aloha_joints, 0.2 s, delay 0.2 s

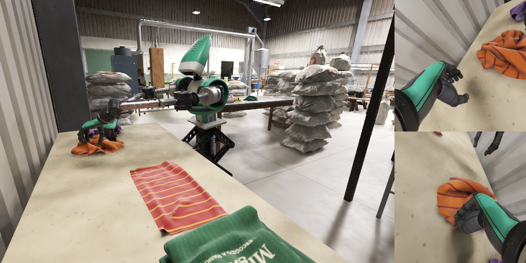R joints 92 30 -97 67 107 -43 -30, 637 -73 846, 2 2 -100, 54 84 2, 0, tips 16 35 123, 21 47 124, 4 44 124, -13 47 122, -28 49 110. L joints 96 26 -90 36 115 -46 -36, 757 204 941, 14 -10 -99, -80 57 -17, 46, tips 15 -16 124, 21 -77 126, 4 -77 125, -13 -77 122, -28 -79 109. Torso joints 226. Base. Camera 755 1227 1268, -47 -83 -29, -87 49 1
[1.674, 0.458, -1.575, 0.635, 2.012, -0.811, -0.630, 0.48, 0.015, -0.016, 0.124, 0.021, -0.077, 0.126, 0.004, -0.077, 0.125, -0.013, -0.077, 0.122, -0.028, -0.079, 0.109, 1.601, 0.528, -1.700, 1.168, 1.868, -0.743, -0.518, 0.00, 0.016, 0.035, 0.123, 0.021, 0.047, 0.124, 0.004, 0.044, 0.124, -0.013, 0.047, 0.122, -0.028, 0.049, 0.110, 0.226, 0.000, 0.000, 0.000]

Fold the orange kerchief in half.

[1.674, 0.459, -1.575, 0.635, 2.012, -0.810, -0.630, 0.48, 0.015, -0.016, 0.124, 0.021, -0.077, 0.125, 0.004, -0.077, 0.125, -0.013, -0.077, 0.121, -0.028, -0.079, 0.109, 1.644, 0.553, -1.686, 1.215, 1.855, -0.782, -0.475, 0.00, 0.020, 0.067, 0.107, 0.018, 0.027, 0.114, 0.005, 0.036, 0.119, -0.013, 0.047, 0.122, -0.028, 0.050, 0.110, 0.226, 0.000, 0.000, 0.000]
